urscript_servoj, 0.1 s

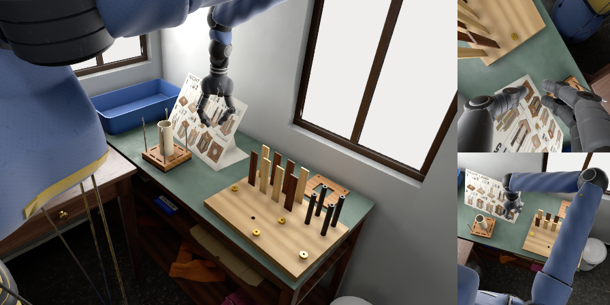R joints 100 21 -123 105 -57 4 41, 703 -49 1019, -3 4 -100, -65 76 5, 24, tips 0 -23 176, 15 22 178, -15 24 177. Torso joints 917. Camera -178 -670 1611, 70 44 -56, 56 -83 5
servoj([1.7507, 0.3748, -2.1530, 1.8304, -1.0028, 0.0644, 0.7132])
rq_move(215)
set_thumb([0.000, -0.023, 0.176])
set_index([0.015, 0.022, 0.178])
set_middle([-0.015, 0.024, 0.177])
set_torso([0.917])

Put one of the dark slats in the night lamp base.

servoj([1.7772, 0.4572, -2.2141, 1.8327, -0.9783, 0.0918, 0.3701])
rq_move(224)
set_thumb([0.000, -0.021, 0.177])
set_index([0.015, 0.020, 0.178])
set_middle([-0.015, 0.021, 0.178])
